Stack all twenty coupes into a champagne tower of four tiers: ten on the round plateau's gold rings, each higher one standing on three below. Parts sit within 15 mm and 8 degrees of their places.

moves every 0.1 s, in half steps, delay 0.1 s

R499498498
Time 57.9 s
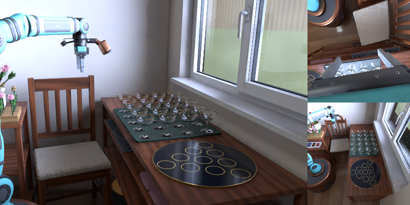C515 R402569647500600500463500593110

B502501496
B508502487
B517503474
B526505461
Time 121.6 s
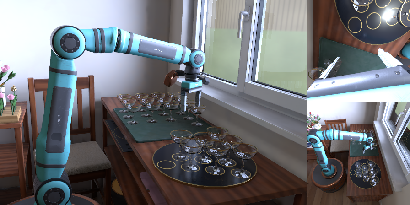C515 R546600582500600499438499422110

R536514623500486500500
R536516623500486500500
R536516623502486499500
R534516622502486499500
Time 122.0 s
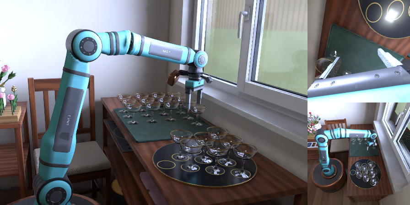C515 R552603605500600499445499417110

R534514620502488499500
R533514618500488500500
R529514608502490501500
R526512593502492501500
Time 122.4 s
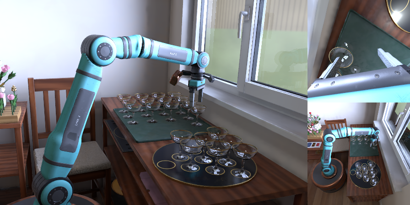C515 R559606629500600499452499412110

R519506566
R511502543501496498500
R504500522501498498500
hold
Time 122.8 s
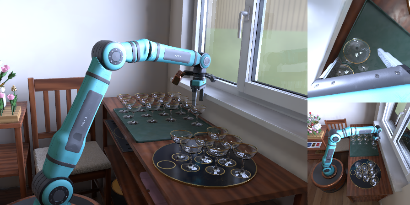C515 R563608641500600500455500411110

hold
hold
R499510498
R499526498
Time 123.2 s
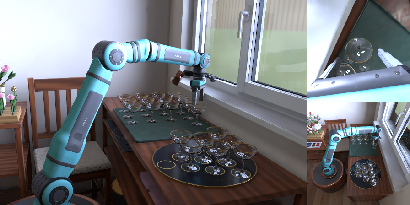C515 R563609642500600500455500411110

R499540498
R496542499
R496532499
R496520499
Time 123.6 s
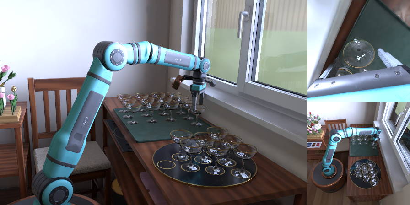C515 R563616641500600500455500411110

R499508498
R499502498
hold
R498496499500500500472
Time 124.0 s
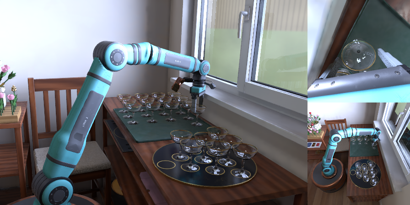C515 R563618641500600500455500411110

R498496499
hold
hold
R498492499
R498482499
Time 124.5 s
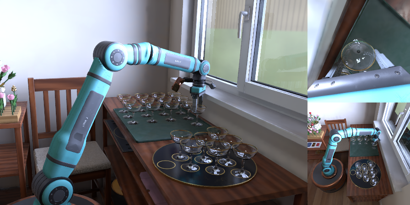C515 R563618641500600500455500411087

R495468488500502500500
R490456468500504500500
R487452438500510500500
R482454410500518500500
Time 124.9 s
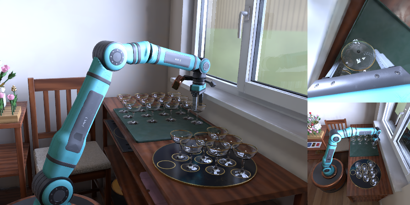C515 R562613638500600500454500411087

R477462390500524500500
R472472378500528500500
R474478374500530500500
R474482372500534500500
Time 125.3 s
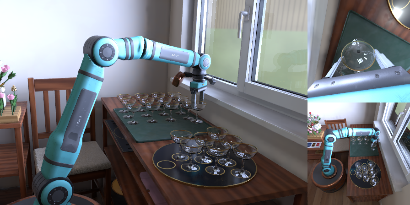C515 R559607619500600500441500419087

R474484374500536500500
R474486374498536499500
R474488372498536499500
R474490372498536499500
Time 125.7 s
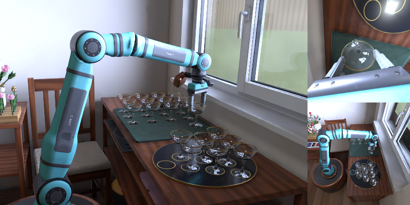C515 R555605597500600501425500434087

R472492371500536500500
R472492373500534500500
R474496372498532499500
R474502374498530499500
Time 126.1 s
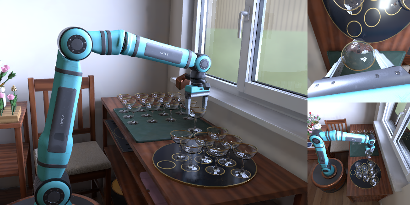C515 R550604574500600501412500452087

R475510383498526499500
R479520398500522500500
R484526425500514500500
R490526454
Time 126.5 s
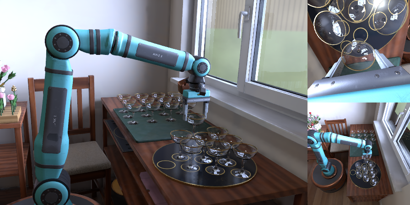C515 R546607554500600501406500467087

R494518477498502499500
hold
hold
hold
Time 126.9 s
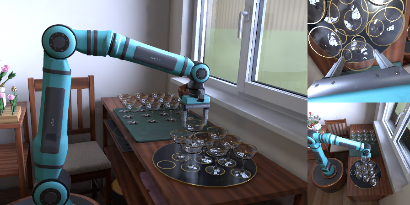C515 R546611549500600500405500468087

R498508499
R498520499
R498528499
R499524498
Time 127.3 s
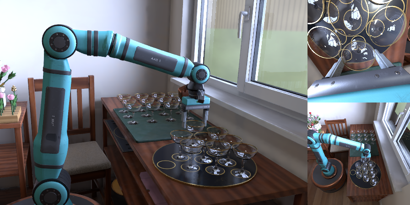C515 R546613549500600500405500468087

R499518498
R499510498
hold
R498498499501500498510
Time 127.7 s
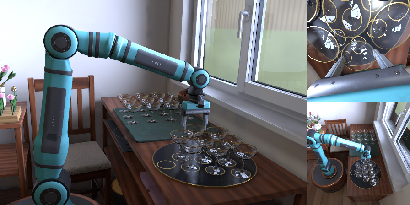C515 R546617549500600500405500468087

hold
hold
R496498499
R496496499
R496488499
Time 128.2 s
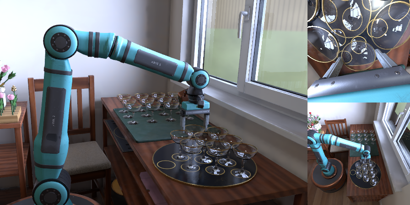C515 R546617549500600500405500468097

R498474499
R498448499
R498428501
R490420507500502500500
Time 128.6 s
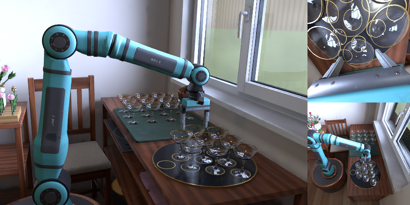C515 R546610549500600500405500468097

R482428520500504500500
R462444545500508500500
R445460570500514500514
R429476588500518500500
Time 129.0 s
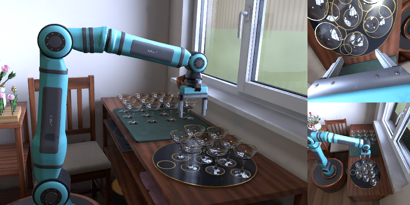C515 R540599556501600500404500473097

R423488596500522500500
R420496600502524501500
R419500602502526501500
R419506602502526501500
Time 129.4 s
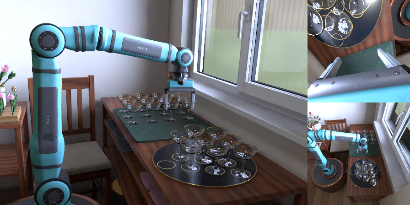C515 R527598574500600500401500487110

R419508602502528501500
R419510602502528501500
R419512602502530501500
R419512602502530501500
